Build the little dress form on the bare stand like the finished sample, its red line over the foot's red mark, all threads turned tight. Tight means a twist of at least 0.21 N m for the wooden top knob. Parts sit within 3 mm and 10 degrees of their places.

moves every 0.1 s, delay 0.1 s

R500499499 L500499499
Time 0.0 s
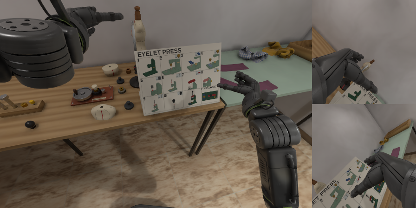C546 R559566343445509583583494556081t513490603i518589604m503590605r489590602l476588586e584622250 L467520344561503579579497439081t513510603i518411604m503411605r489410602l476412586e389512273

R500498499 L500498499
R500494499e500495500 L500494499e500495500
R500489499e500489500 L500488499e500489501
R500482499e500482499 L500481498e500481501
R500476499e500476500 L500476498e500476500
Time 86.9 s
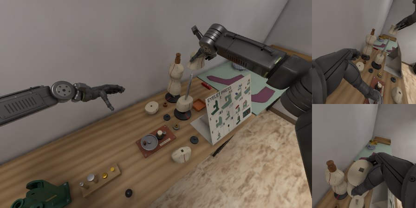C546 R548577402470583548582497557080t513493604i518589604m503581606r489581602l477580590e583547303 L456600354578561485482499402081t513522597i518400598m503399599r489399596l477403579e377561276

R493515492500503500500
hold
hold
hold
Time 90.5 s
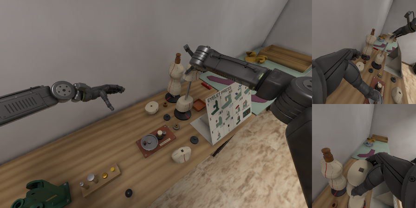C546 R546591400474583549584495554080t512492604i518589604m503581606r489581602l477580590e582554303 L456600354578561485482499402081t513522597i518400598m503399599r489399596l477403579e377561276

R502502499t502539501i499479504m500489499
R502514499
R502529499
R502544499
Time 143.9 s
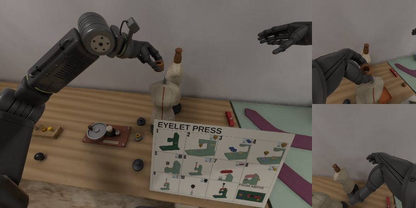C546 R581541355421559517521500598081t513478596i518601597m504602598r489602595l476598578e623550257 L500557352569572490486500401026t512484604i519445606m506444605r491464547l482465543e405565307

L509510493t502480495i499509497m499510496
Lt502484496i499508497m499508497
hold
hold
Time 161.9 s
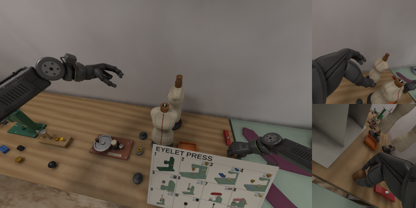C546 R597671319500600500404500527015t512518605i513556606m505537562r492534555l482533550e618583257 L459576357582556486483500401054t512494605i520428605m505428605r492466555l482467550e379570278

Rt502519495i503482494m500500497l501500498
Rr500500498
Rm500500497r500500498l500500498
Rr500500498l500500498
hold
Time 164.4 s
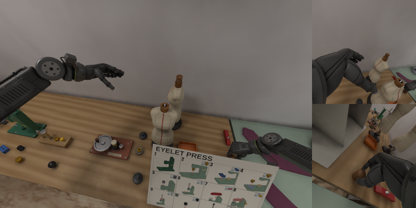C546 R597671319500600500404500527015t513519605i514555605m505538553r492534548l482534544e618583257 L459576357582556486483500401081t512510603i517413605m504411606r490410602l476412586e379570278

R495473504500499500500
R488457508500497500500e508477499
R481446510500494500500
R472441512500491500500
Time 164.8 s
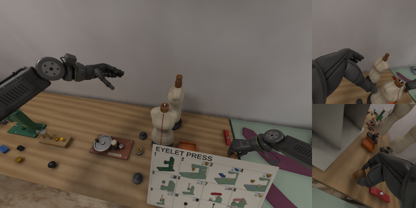C546 R595664320500600500403500526015t514519605i514555605m505538553r492534548l482534544e619579256 L459576357582556486483500401081t512510603i517413605m504411606r490410602l476412586e379570278

R467440512500490500500
R462441512500490500500
R459442512500490500500 L500501498
R457444512500490500500 L505507496500500499500
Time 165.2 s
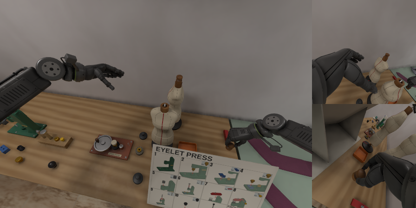C546 R585645325501600500401500516015t514519605i514555605m505538553r492534548l482534544e621572257 L459576357582556486483500401081t512510603i517413605m504411606r490410602l476412586e379570278

R455445512500490501500 L511514493500501498500
R454446511500490501500e492489525 L516521492
R452447511500490501500 L519524491500502498500
R451448510500490500500 L520526490500502498500
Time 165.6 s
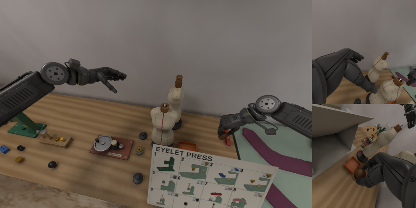C546 R571627329500600500400500504015t514519605i514555605m505538553r492534548l482534544e620569263 L461580356583555485483500402081t512510603i517413605m504411606r490410602l476412586e379571278

R450450509500490500500 L520525490499502497500
R449450509500490500500e481488536 L520526490499501497500
R447451509500490501500e477479540 L520526490499501497500
R446452508500490501500t503519495r500501499l500501499e476470538 L520526490500502497500
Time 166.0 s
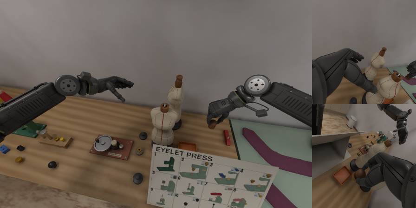C546 R554610333500600501400500493015t514519605i514555605m505538553r492534548l482534544e615565273 L468589353584552483481500402081t512510603i517413605m504411606r490410602l476412586e380575278

R445453508500490501500e472465539 L520526490
R445455507500490500500e467464538 L520526489500502498500
R443457507500491500500e463461536 L520526489499502498500
R441460507500491500500e458466535 L520525490499502498500
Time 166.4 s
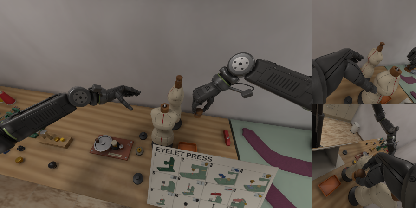C546 R534593336500600500402500480015t515519605i514555605m505538553r492535547l482535543e603552289 L476599349585549481478500402081t512510603i517413605m504411606r490410602l476412586e383581279

R440464507500491501500e454475534 L520525490499501497500
R443474506501491501500e455484530 L519524491
R448484505501492501500 L517521491500500499500
R459496503 L512514493
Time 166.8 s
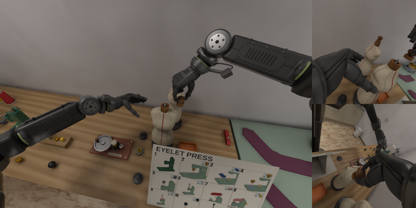C546 R517583339500600500404500471015t515519605i514555605m505538553r492535547l482535543e592545297 L482606347586547479477500403081t512510603i517413605m504411606r490410602l476412586e385585280

R470504502
R483506501
hold
hold
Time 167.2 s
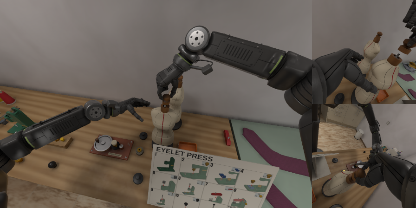C546 R505583340500600501406500467015t515519605i514555605m505538553r492535547l482535543e583545302 L485610345586547480477500403081t512510603i517413605m504411606r490410602l476412586e387587280

hold
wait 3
R502499498 L502499499
L503499499
hold
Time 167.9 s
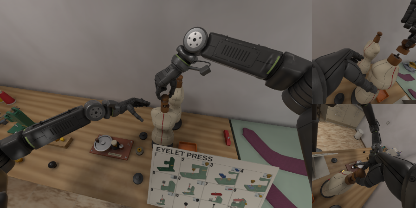C546 R505583340499600501406500467015t515519605i514555605m505538553r492535547l482535543e583545303 L485610345586547480477500403081t512510603i517413605m504411606r490410602l476412586e387587280

hold
hold
Rt501519494r499501500
hold
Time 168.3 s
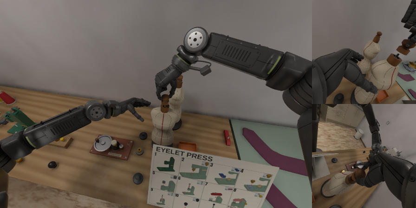C546 R505583340499600501406500467015t515519605i514555605m505538553r492535547l482535543e583545302 L485610345586547480477500403081t512510603i517413605m504411606r490410602l476412586e387587281

hold
hold
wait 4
Rt500518495
hold
